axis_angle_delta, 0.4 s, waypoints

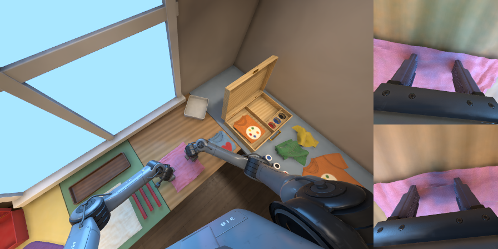R 339 -115 14, 0 0 -100, -96 -27 0, 66. L 288 71 15, 0 0 -100, 96 27 0, 66. Base. Head -25 67. Camera 213 -24 965, 36 -17 -92, -42 -91 0

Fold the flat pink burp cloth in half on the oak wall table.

right position: 0.1 0.0 0.0; gripper: 6.4
left position: 0.0 0.0 0.0; gripper: 6.4
base: 0.0 0.0 0.0
